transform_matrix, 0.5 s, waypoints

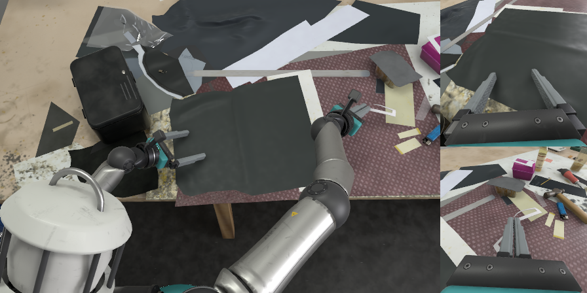R 584 -570 845, 59 -61 -53, -73 -69 -1, 2. L 507 -89 796, 46 -67 -58, -83 -56 -1, 80. Camera 4 -250 1788, 45 7 -89, 2 -100 -7
right matrix: 0.358 -0.726 0.587 0.584 -0.391 -0.687 -0.612 -0.570 0.848 -0.011 -0.530 0.845; gripper: 0.002
left matrix: 0.318 -0.827 0.464 0.507 -0.481 -0.562 -0.673 -0.089 0.817 -0.010 -0.576 0.796; gripper: 0.080

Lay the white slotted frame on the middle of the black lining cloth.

right matrix: 0.358 -0.721 0.594 0.584 -0.392 -0.693 -0.605 -0.563 0.847 -0.016 -0.531 0.862; gripper: 0.006
left matrix: 0.327 -0.822 0.466 0.506 -0.486 -0.570 -0.663 -0.089 0.810 -0.010 -0.586 0.792
